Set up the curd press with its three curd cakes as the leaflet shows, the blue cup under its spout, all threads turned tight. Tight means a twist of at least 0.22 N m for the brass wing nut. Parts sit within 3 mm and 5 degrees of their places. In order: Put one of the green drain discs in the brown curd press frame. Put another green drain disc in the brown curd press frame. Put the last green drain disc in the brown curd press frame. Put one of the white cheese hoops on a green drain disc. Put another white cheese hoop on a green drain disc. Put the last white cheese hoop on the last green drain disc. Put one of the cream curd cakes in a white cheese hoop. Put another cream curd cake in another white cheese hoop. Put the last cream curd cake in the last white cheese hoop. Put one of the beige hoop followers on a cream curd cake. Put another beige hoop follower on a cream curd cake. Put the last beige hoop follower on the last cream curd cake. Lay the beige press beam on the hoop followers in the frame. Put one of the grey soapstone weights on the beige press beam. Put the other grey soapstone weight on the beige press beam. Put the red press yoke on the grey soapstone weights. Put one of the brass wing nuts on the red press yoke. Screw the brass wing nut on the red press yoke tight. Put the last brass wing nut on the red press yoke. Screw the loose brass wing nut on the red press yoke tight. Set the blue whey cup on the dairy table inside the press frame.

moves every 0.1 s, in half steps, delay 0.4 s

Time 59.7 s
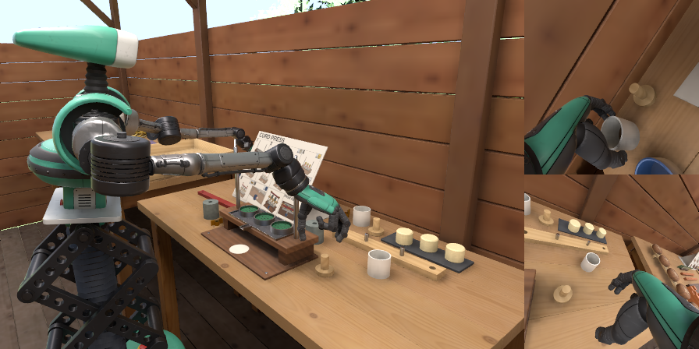C516 R533599459501600500600499499069t515505624i524588626m506589626r490540566l479539560e439541408 L492626693494598516406500467061t515492625i524416625m506416625r490460566l478461559e404565631

Lt500496500i500501500m500501500
Lt501488499i499503500m500504499r500499498l501500498
Lt501481498i499506499m500508498r500500497
Lt501482498i499508499r500500497l501500497
L500488500t501482498i499511499m500510498r500500497
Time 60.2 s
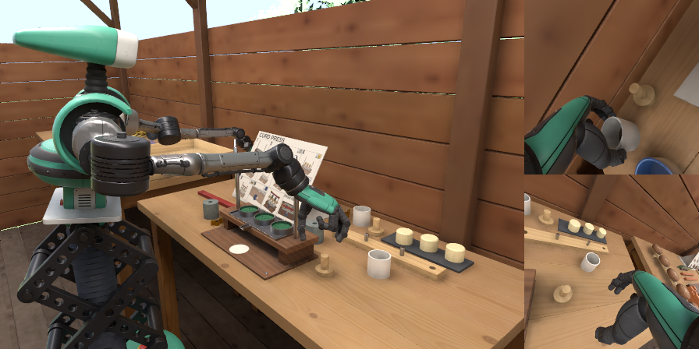C516 R533599459501600500600499499069t515505624i524588626m506589626r490540566l479539560e439541408 L492626693494598516406500467054t515490625i524422626m506421626r490460566l478461559e404565631

L500468500r500500497l500500498
L498438498m500510498r500500497l500500498
L495412492t501481497i499509498r500500497l500499498
L489396483
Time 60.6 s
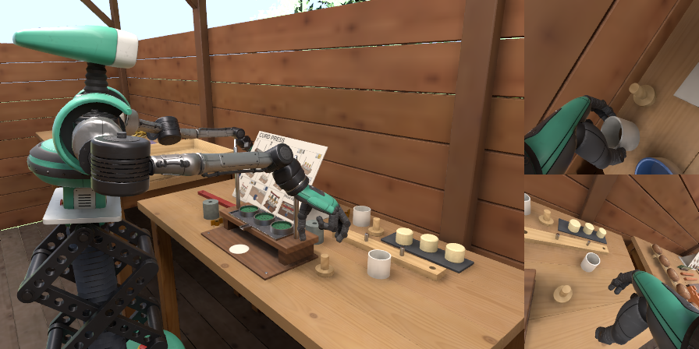C516 R533599459501600500600499499069t515505624i524588626m506589626r490540566l479539560e439541408 L492626693494598516406500467051t515487624i524421626m506421625r490460563l479460557e404565631

L482394467r500499497l500499498e446480536
L471402452
L462416436
L455428425r499499499l500499498
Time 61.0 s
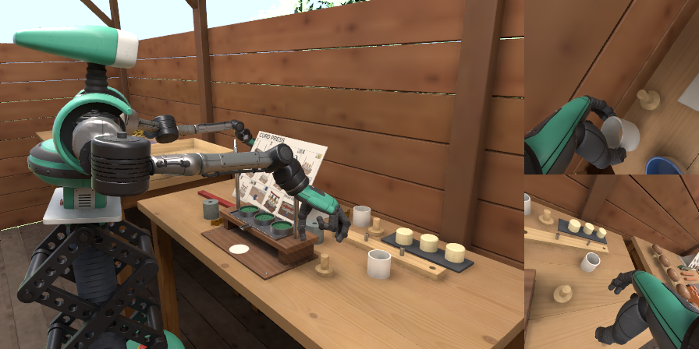C516 R533599459501600500600499499069t515505624i524588626m506589626r490540566l479539560e440541408 L492615692495598517406500467051t515488625i524422626m506422625r490460560l479460554e399563634

L450442415
L448450409
L446454407r500498499
L446454407
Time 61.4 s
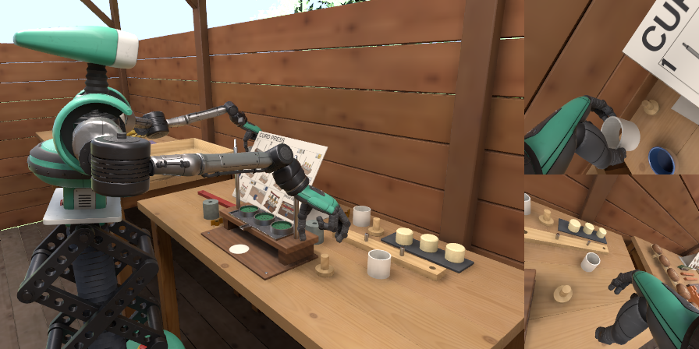C516 R533599459501600500600499499069t515505624i524588626m506589626r490540566l479539560e439541408 L486594682495598517406501467051t515488624i524422625m506422625r490459557l478459552e383560643

L446456407
L449458403496502502500
L455458401496506502500
L469462396498508502500e488484505
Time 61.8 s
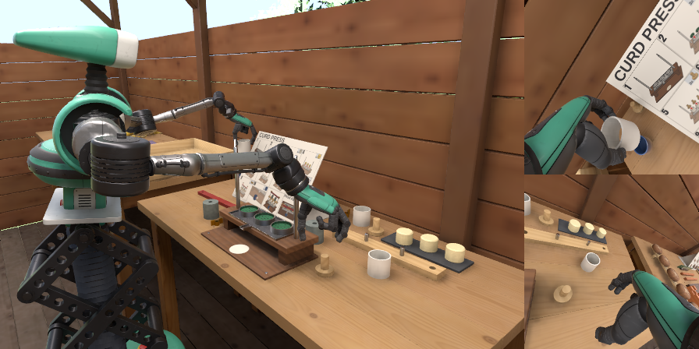C516 R533599459501600500600499499069t515505624i524588626m506589626r490540566l479539560e439541408 L475583664495598518406501467051t515488624i524422625m506422625r490457556l478458551e371557646

L487468393498510500500e516494501
L509478391498514500500
L531488390498516502500
L547496395498516502500
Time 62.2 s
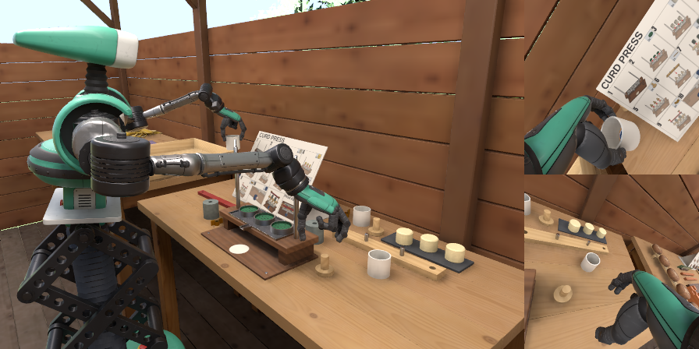C516 R533599459501600500600499499069t515505624i524588626m506589626r490540566l479539560e439541408 L465574644496598517405501469051t515488624i524422625m506422625r490457556l478458550e365553647

L560502402498516502500
L566506407500516500500
L570508407500518500500
L568508407500518500500
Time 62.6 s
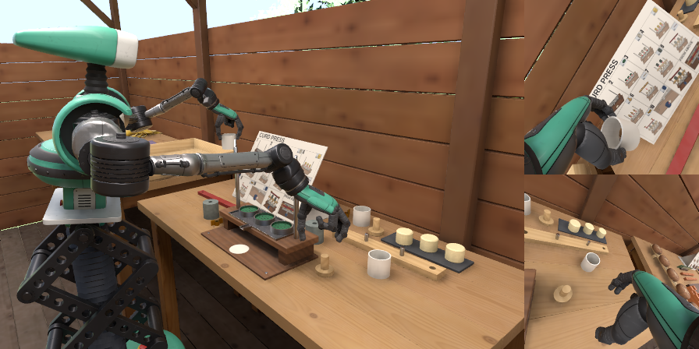C516 R533599459501600500600499499069t515505624i524588626m506589626r490540566l479539560e439541408 L466571625497598517403501477051t515488624i524422625m506422625r490457556l478458550e373555646

L568508407500518498500e579504455
L564510406500516498500e573500453
L558514402500516498500
L549518399498516500500
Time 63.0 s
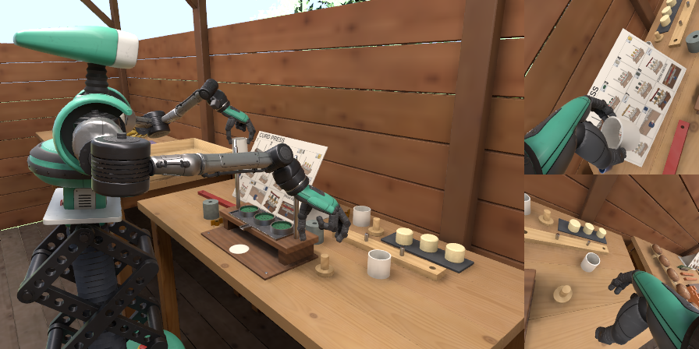C516 R533599459501600500600499499069t515505624i524588626m506589626r490540566l479539560e439541408 L481572603498598517401500490051t515488624i524422625m506422625r490457556l478458550e397561637

L541520397500514498500
L531524394500510498500
L521528392500508498500
L513532391
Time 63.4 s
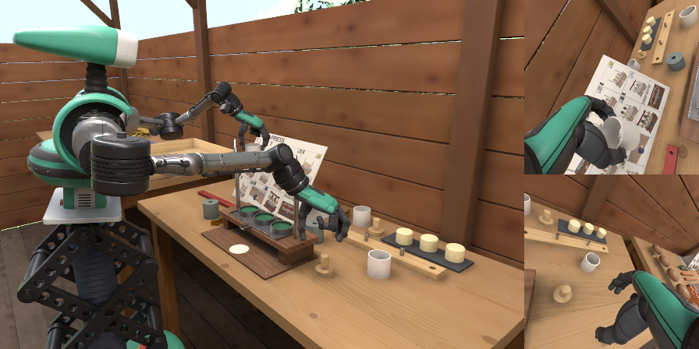C516 R533599459501600500600499499069t515505624i524588626m506589626r490540566l479539560e440541408 L492574586500598518400500500051t515488624i524422625m506422625r490457556l478458550e408561629

L507534391e538508439
L501538390e534508436
L499540392e532510434
L499546400e524514434
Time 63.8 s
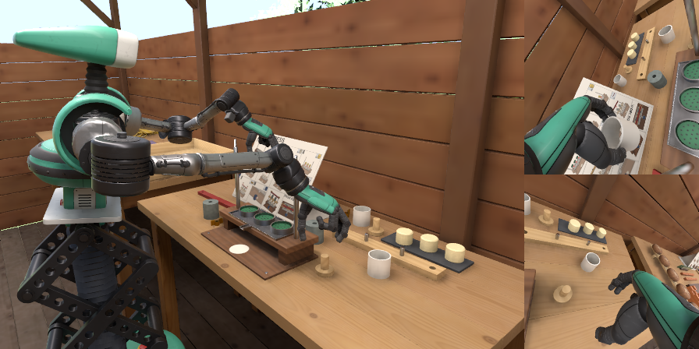C516 R533599459501600500600499499069t515505624i524588626m506589626r490540566l479539560e440541408 L499580562501598518400500508051t515488624i524422625m506422625r490457556l478458550e421563613

L500554412
L499556432
L499554460
L499538486t500481498
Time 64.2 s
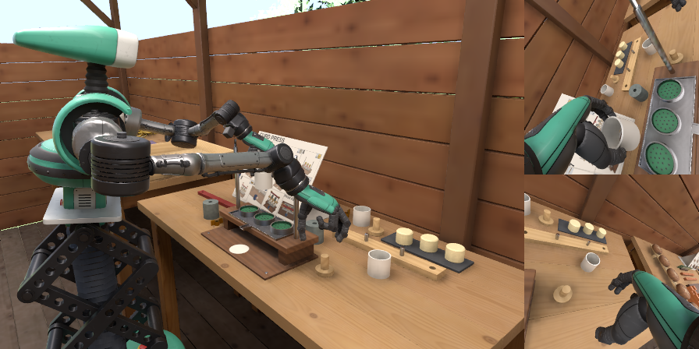C516 R533599459501600500600499499069t515505624i524588626m506589626r490540566l479539560e439541408 L499586542501598518400500509051t515488624i524422625m506422625r490457556l478458550e427564603

L500518498
hold
hold
hold
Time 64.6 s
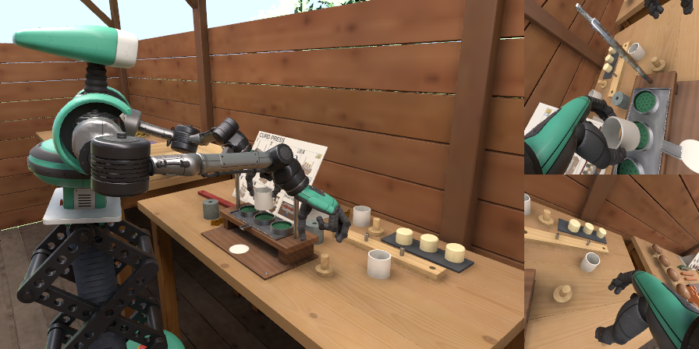C516 R533599459501600500600499499069t515505624i524588626m506589626r490540566l479539560e440541408 L499599528501598518400500508051t515488624i524422625m506422625r490457556l478458550e428569592

L500508498
L500518498502500502500
L498520500
L500514500
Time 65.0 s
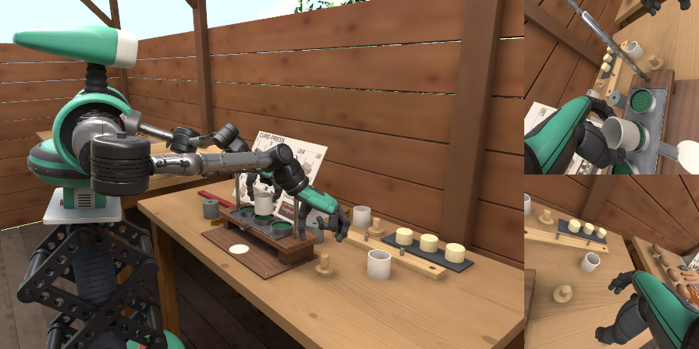C516 R533599459501600500600499499069t515505624i524588626m506589626r490540566l479539560e439541408 L499600528502598518400500509051t515488625i524422625m506422625r490457556l478458550e428569593

L500512500
L500510500
L498510500
L498510502
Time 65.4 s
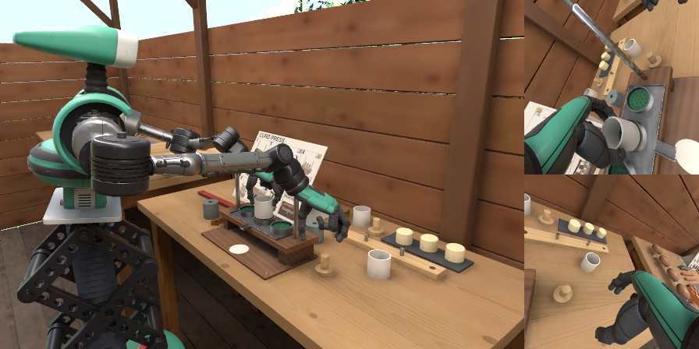C516 R533599459501600500600499499069t515505624i524588626m506589626r490540566l479539560e439541408 L499604528501598519400499508051t515488625i524422625m506422625r490457556l478458550e428570592

hold
L498510504
hold
hold
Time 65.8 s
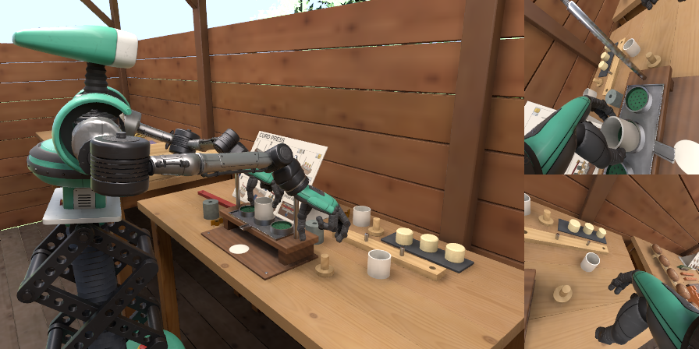C516 R533599459501600500600499499069t515505624i524588626m506589626r490540566l479539560e439541408 L499604527501598518400500509051t515488625i524422625m506422625r490457556l478458550e428571592

L498496504
L498482504498500500500
L500474504
L500474504498500498500
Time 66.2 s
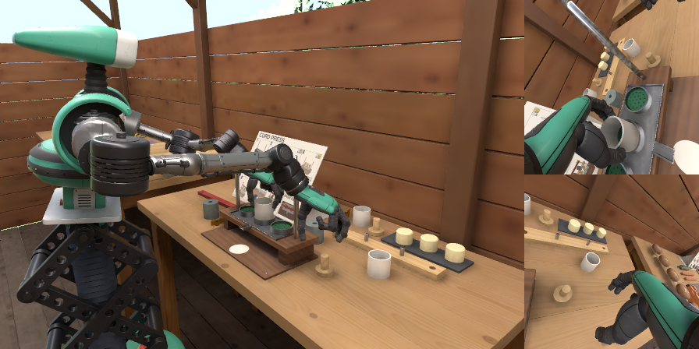C516 R533599459501600500600499499069t515505624i524588626m506589626r490540566l479539560e439541408 L499605527501598518400500509051t515488624i524422625m506422625r490457556l478458550e428571592

L500484502
hold
Lt502481497
hold
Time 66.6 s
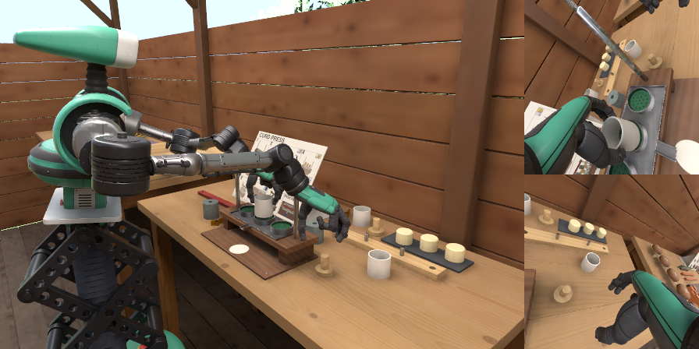C516 R533599459501600500600499499069t515505624i524588626m506589626r490540566l479539560e440541408 L499601528501598517400500509051t515488625i524422625m506422625r490457556l478458550e428570592

hold
L500508498
L500518498502500500500
L500520498e500500500
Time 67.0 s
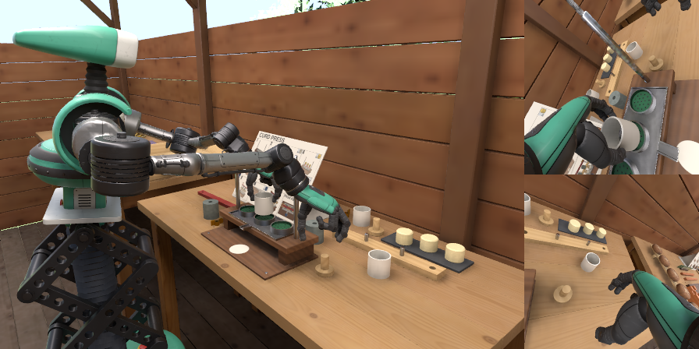C516 R533599459501600500600499499069t515505624i524588626m506589626r490540566l479539560e439541408 L499600528502598517400500509051t515488624i524422625m506422625r490457556l478458550e428570593

L500516500
L500512500
L498512500
L500508500
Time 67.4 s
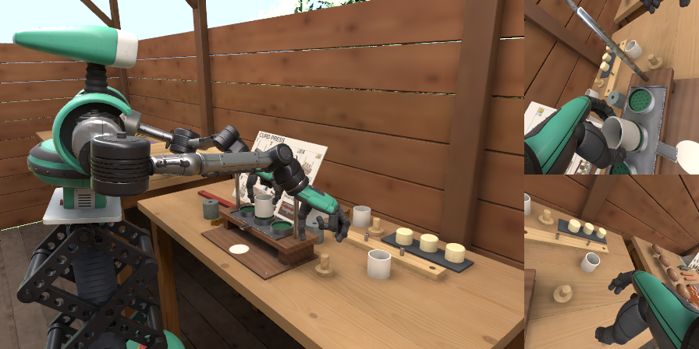C516 R533599459501600500600499499069t515505624i524588626m506589626r490540566l479539560e439541408 L499603527502598518400500508051t515488624i524422625m506422625r490457556l478458550e428570592

L500506500
hold
hold
hold
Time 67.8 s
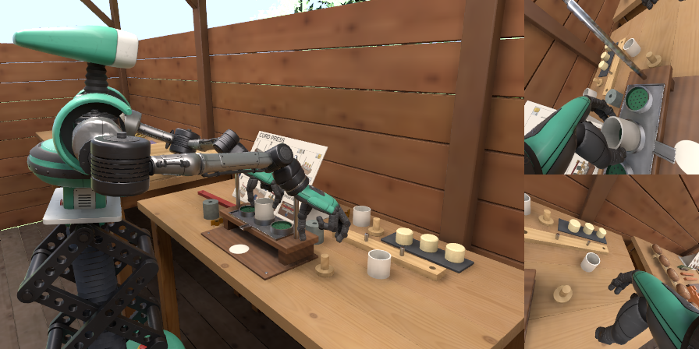C516 R533599459501600500600499499069t515505624i524588626m506589626r490540566l479539560e439541408 L499605527502598518400500508051t515488624i524422625m506422625r490457556l478458550e428570592

hold
R516498501t500499500i500501500m500501500 Lt501486499i499507500m500507499
R536498504 Lt500495500i500502500m500502500
R569500511494498500500i500501500e557490536 Lt500501500i500499500m500499500
R594504520488496501500 Lt500501500m500499500
R606510533482490499500 Lt500501500i500498500m500498500
